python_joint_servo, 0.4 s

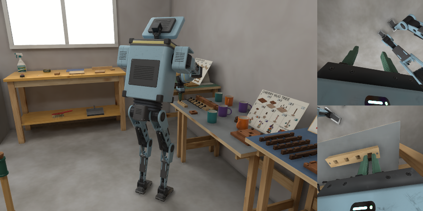R joints 85 5 -97 57 76 -71 -79, 529 -28 50, -1 0 -100, 71 71 0, 11. L joints 90 46 -106 140 60 -82 38, 257 170 147, 0 0 -100, -86 -51 0, 66. Torso joints 475. Base. Camera -1674 -901 706, 85 43 -29, 45 -89 0
right.servo_j([1.481, 0.086, -1.695, 0.995, 1.325, -1.236, -1.381])
right.gripper.move(0.011)
left.servo_j([1.569, 0.809, -1.851, 2.450, 1.055, -1.427, 0.670])
left.gripper.move(0.066)
torso.move(0.475)
base.move(0.000, 0.000, 0.000)

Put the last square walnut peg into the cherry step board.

right.servo_j([1.544, 0.122, -1.704, 1.090, 1.362, -1.273, -1.336])
right.gripper.move(0.000)
